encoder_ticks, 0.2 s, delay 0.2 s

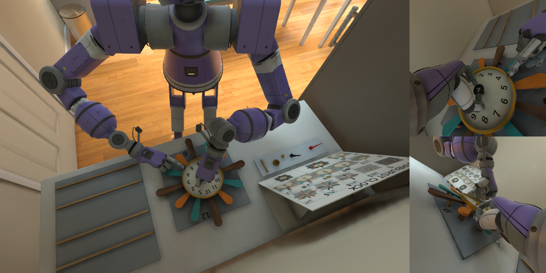R joints 41 62 -64 113 142 -12 -102, 356 -85 18, 22 48 -85, 36 77 52, 0, tips 33 78 95, 29 110 121, 5 40 64, -10 37 58. L joints 47 36 -53 127 18 -80 41, 403 51 57, 0 0 -100, -92 40 0, 13, tips 17 -26 107, 18 -66 108, 7 -44 63, -10 -43 56. Torso joints 459. Base. Camera 625 34 785, -48 3 -88, 0 100 3
2510,2752,1320,3330,3662,1912,888,0,33,78,95,29,110,121,5,40,64,-10,37,58,2582,2453,1444,3494,2256,1139,2513,13,17,-26,107,18,-66,108,7,-44,63,-10,-43,56,459,0,0,2048

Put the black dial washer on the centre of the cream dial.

2563,2751,1257,3331,3636,1944,925,0,33,78,95,29,108,123,5,40,64,-10,37,58,2571,2455,1441,3481,2247,1160,2511,0,17,-30,105,19,-60,105,7,-44,63,-10,-43,56,459,0,0,2048
